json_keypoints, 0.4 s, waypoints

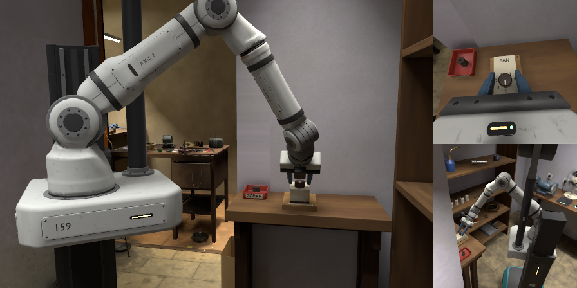R 29 622 81, -59 42 -69, 58 81 -1, 44. Base. Camera 916 -9 323, -92 37 -12, 37 93 -1
{"arm": {"points": [99.9, 572.2, 163.8, 10.3, 596.2, 81.3, 47.4, 648.1, 80.7]}, "base": [0.0, 0.0, 0.000]}

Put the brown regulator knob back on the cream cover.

{"arm": {"points": [104.1, 568.3, 171.5, 2.2, 576.9, 90.0, 62.6, 661.4, 89.6]}}
